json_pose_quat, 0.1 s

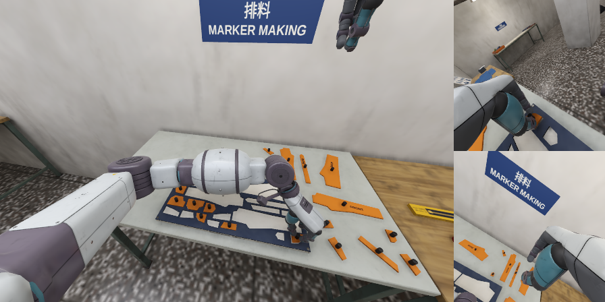R 679 -158 580, 0 0 -100, 100 0 0, 13, tips 21 34 153, 23 82 155, 8 54 93. L 494 -178 49, -4 -7 -100, 43 90 -8, 1, tips 21 -41 153, 24 -71 156, 9 -54 81. Base. Camera 220 17 603, 76 15 -63, 20 -98 0
{"right": {"position": [0.679, -0.158, 0.580], "rotation": [0.000, -0.707, -0.707, -0.001], "gripper": 0.013, "thumb": [0.021, 0.034, 0.153], "index": [0.023, 0.082, 0.155], "middle": [0.008, 0.054, 0.093]}, "left": {"position": [0.494, -0.178, 0.049], "rotation": [0.011, -0.222, -0.974, 0.039], "gripper": 0.001, "thumb": [0.021, -0.041, 0.153], "index": [0.024, -0.071, 0.156], "middle": [0.009, -0.054, 0.081]}, "base": [0.000, 0.000, 0.000]}

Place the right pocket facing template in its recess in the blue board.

{"right": {"index": [0.023, 0.081, 0.155], "middle": [0.008, 0.055, 0.093]}, "left": {"position": [0.495, -0.178, 0.046], "rotation": [0.014, -0.226, -0.973, 0.040], "gripper": 0.000, "thumb": [0.022, -0.049, 0.152], "index": [0.025, -0.063, 0.153]}}
